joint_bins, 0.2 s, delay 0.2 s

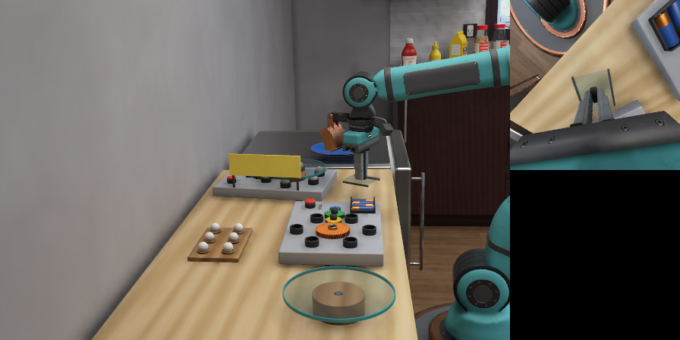R joints -1 -28 127 -1 81 22, 370 6 923, 1 -1 -100, 35 94 -1, 11. Camera 142 1534 1392, 31 -91 -28, -95 -31 -6

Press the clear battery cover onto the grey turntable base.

100 130 127 128 127 210 1
